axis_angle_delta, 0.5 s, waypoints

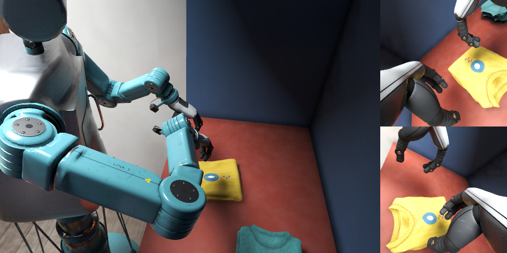R 432 -28 160, -4 -3 -100, 83 56 -6, 51, tips 15 14 124, 21 80 125, 4 80 126. L 427 131 160, -5 1 -100, -97 23 5, 52, tips 15 -13 124, 21 -80 125, 4 -80 126. Base. Camera 255 -721 886, 17 76 -63, 98 -21 1

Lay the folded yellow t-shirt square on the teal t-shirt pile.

right position: 0.0 0.1 0.0; gripper: 5.2; thumb: 0.0 0.0 0.0; index: 0.0 0.0 0.0; middle: 0.0 0.0 0.0
left position: 0.0 0.1 0.0; gripper: 5.2; thumb: 0.0 0.0 0.0; index: 0.0 0.0 0.0; middle: 0.0 0.0 0.0
base: 1.2 -3.8 6.7
